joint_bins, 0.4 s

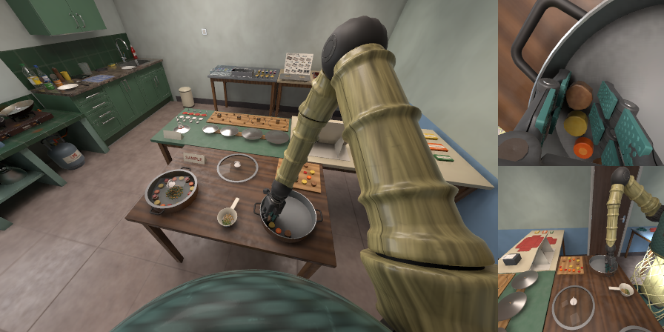R joints 121 2 9 121 36 -2 -46, 560 -123 31, -3 17 -99, 22 -96 -17, 36. Torso joints 750. Camera 133 -4 803, 72 -3 -69, -4 -100 0

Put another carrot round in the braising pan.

132 127 128 130 128 126 129 83 128
